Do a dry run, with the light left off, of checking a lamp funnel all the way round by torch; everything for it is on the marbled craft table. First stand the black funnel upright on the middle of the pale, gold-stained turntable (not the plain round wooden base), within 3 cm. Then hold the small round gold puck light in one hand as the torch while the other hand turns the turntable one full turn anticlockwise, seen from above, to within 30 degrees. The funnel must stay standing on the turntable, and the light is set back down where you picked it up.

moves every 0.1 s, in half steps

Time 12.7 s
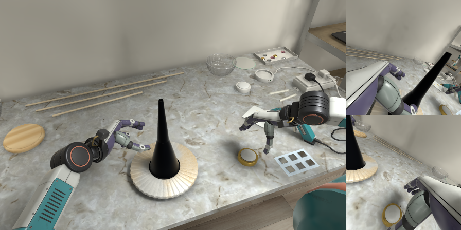C542 R561662393478597487451500587093t515490622i521603619m504605623r487605619l472602598e660610344 L471638377585548523527500404074t515498622i524409622m507408623r492470575l482469566e429621260

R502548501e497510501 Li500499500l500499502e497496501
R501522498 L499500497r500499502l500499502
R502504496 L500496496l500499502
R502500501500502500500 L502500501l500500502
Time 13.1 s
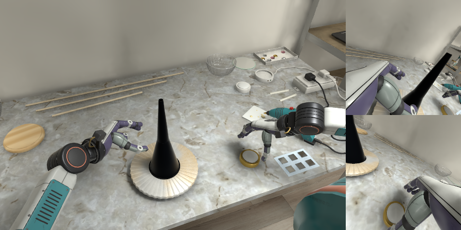C542 R561668392477597488451500587093t515490622i521603619m504605623r487605619l472602598e660611344 L471638376585548523527500404075t515498622i524408622m507408623r491469578l482468568e429620260

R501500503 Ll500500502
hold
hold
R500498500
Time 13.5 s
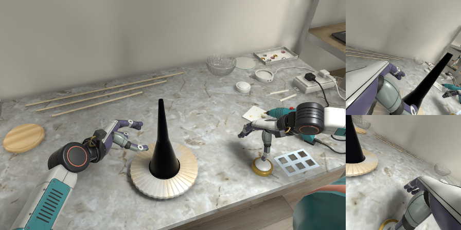C542 R561668393477597488452500588093t515490622i521603619m504605623r487605619l472602598e660611344 L471638377585548523527500404075t515498622i524408622m507408623r491469579l482468570e429620260

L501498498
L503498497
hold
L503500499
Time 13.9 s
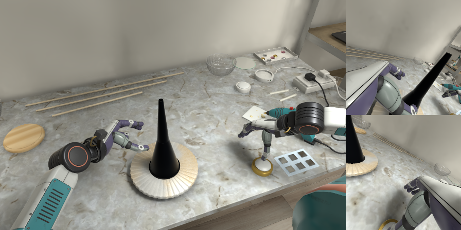C542 R561668393477597488452500588093t515490622i521603619m504605623r487605619l472602598e660611344 L471638377585548523527500404075t515498622i524408622m507408623r491469579l482468570e429620260

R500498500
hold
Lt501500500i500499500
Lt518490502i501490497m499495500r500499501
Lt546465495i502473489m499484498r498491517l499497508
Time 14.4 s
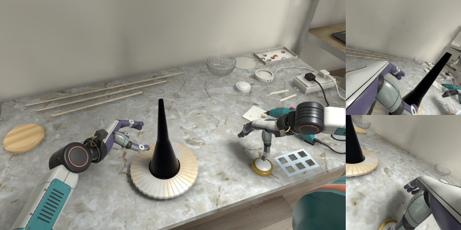C542 R561668393477597488452500588093t515490622i521603619m504605623r487605619l472602598e660611344 L471638377585548523527500404075t520496623i524405622m507406623r491468579l482468570e429620260

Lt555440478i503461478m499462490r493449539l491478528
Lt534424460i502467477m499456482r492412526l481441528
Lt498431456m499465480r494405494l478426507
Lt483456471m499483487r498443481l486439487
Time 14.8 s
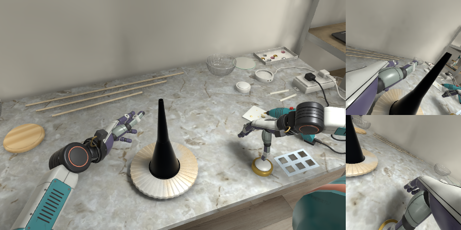C542 R561668393477597488452500588093t515490622i521603619m504605623r487605619l472602598e660611344 L471638377585548523527500404040t574417587i527365598m505360607r483385613l464414602e429620260

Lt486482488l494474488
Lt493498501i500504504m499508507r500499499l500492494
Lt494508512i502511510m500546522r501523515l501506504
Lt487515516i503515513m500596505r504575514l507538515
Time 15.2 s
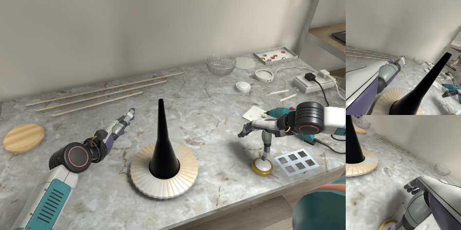C542 R561668393477597488452500588093t515490622i521603619m504605623r487605619l472602598e660611344 L471638377585548523527500404022t559400577i527365599m504360607r483366600l459387588e429620260

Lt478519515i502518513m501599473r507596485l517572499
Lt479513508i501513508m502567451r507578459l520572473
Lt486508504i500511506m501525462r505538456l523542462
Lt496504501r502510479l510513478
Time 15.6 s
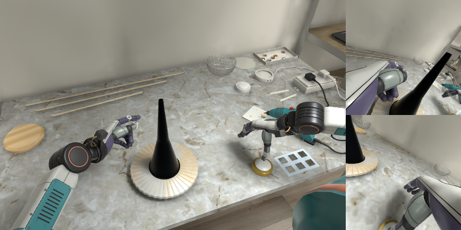C542 R561668393477597488452500588093t515490622i521603619m504605623r487605619l472602598e660611344 L471638377585548523527500404000t534419595i529386614m505470580r491471579l480468575e429620260

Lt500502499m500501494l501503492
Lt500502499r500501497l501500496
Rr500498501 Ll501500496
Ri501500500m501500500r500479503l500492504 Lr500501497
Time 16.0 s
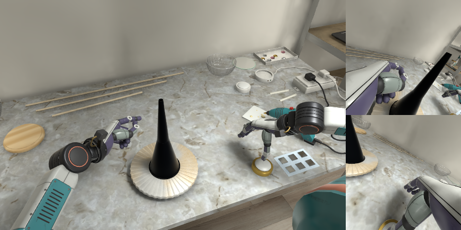C542 R561668393477597488452500588093t515490622i521603619m504605623r487605620l472602598e660611344 L471638377585548523527500404000t533422594i529389616m505471574r492474572l481471565e429620260

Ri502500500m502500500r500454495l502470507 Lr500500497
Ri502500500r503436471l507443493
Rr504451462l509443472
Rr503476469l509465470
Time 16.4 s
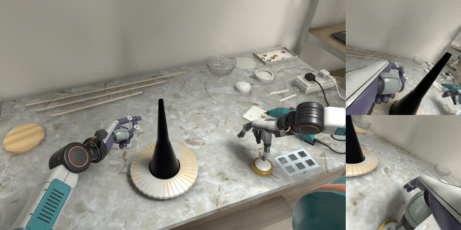C542 R561668393477597488452500588093t515490622i523603619m506605623r490539598l478546595e660611344 L471638377585548523527500404000t533422594i529389616m505471574r492474569l481471564e429620260

Rr501493485l505487477
hold
R502498496r500499497l501499496
R513498486r501498495l500500498
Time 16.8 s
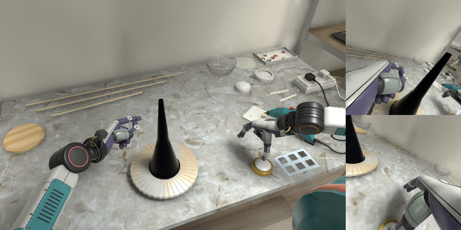C542 R561668393477597488452500588093t515490622i523603619m506605623r491533583l482533572e660611344 L471638377585548523527500404000t533422594i529389616m505471574r492474569l481471564e429620260

R525500474l500500499
R536500463
R540500459r500500498
R532500466
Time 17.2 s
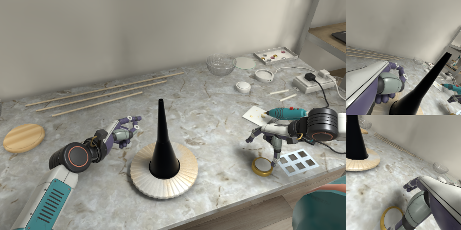C542 R569668386477597488452500588093t515490622i523603619m506605623r492531579l482533571e667610337 L471638377585548523527500404000t533422594i529389616m505471574r492474569l481471564e429620260

R521500477
R512500488
hold
hold
